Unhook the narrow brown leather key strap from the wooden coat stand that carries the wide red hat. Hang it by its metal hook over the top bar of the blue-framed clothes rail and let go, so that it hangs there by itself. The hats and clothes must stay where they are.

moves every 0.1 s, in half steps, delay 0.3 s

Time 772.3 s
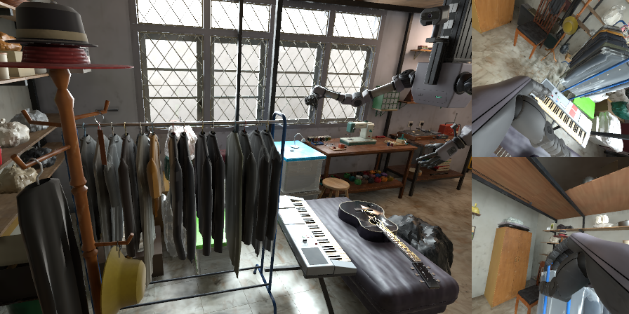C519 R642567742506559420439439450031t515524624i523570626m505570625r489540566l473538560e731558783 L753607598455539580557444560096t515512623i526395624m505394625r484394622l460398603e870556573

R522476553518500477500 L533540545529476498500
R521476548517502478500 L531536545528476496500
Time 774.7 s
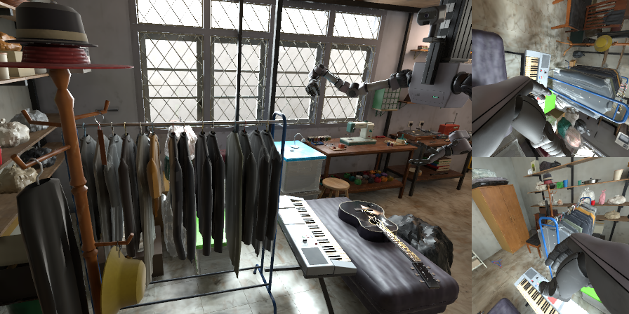C519 R648552773536573442415499447031t515524624i523570626m505570625r489540566l473538560e724544795 L759613627416485552537414534096t515512623i526395624m505394625r484394622l460398603e885578637

B534495511
B538494512
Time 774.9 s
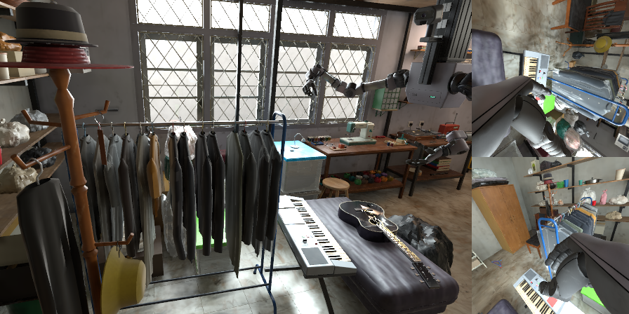C519 R639552768537573443416500445031t515524624i523570626m505570625r489540566l473538560e717544793 L753613625415485551536414535096t515512623i526395624m505394625r484394622l460398603e880578637

B542494513
B545493514
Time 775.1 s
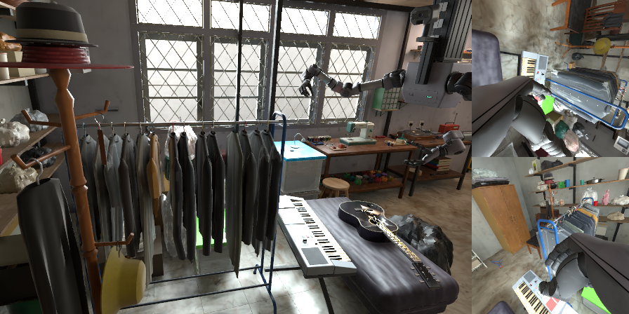C519 R633552765538573443417500444031t515524624i523570626m505570625r489540566l473538560e708544790 L748613623415485550536414535096t515512623i526395624m505394625r484394622l460398603e874578637

B546493515
B549493516
